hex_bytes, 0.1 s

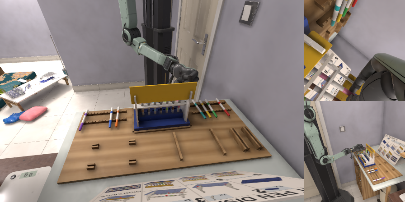R 116 316 475, -43 -8 -90, 90 -8 -42, 0, tips 19 44 149, 22 69 151, 8 54 78, -13 51 70. Base. Camera 489, -1 62 79, 100 1 0

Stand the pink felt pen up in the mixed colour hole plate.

8198017FA800800800FFF8007EC800800814801800800800800800800800800800
